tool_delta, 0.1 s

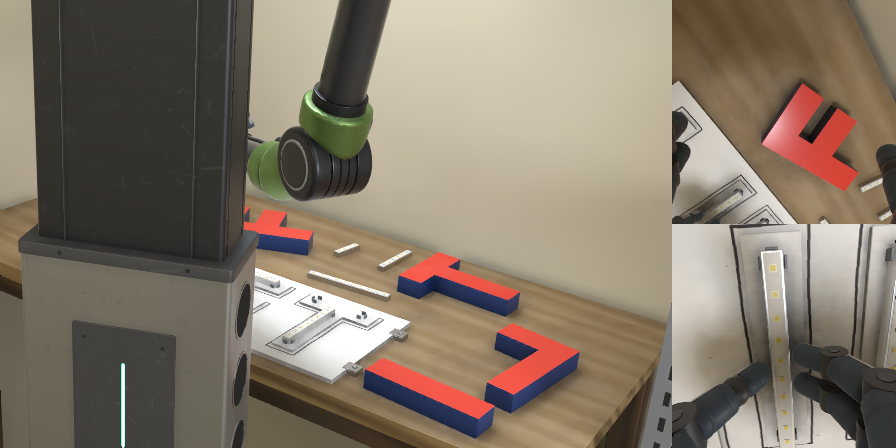R -218 757 1658, 4 100 -3, 85 -5 -52, 15, tips 0 -18 146, 12 14 147, -12 14 147. L -193 590 1898, 7 99 15, 94 -12 32, 126, tips 0 75 145, 12 -74 147, -12 -74 147. Base. Camera 796, 3 38 93, 100 -7 0

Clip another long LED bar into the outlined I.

R500500494500500500508t500498500i500504500m500506499 L500500500500500500500 B500500500
